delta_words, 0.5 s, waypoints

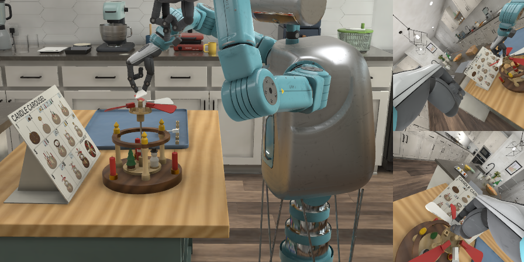R -171 318 1467, -1 100 -6, -99 -1 -14, 0, tips 15 36 124, 16 59 125, 6 45 63. L -67 124 1129, -22 97 12, 86 25 -44, 0, tips 21 -44 80, 17 -47 124, 6 -43 74. Base. Camera 626, 0 30 96, 100 0 0

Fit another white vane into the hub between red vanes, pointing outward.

R left 1 down 33 away 1 tipaway 0t501509497i502491497m500500500 L right 0t501499501i499499501m500500500 B500500500
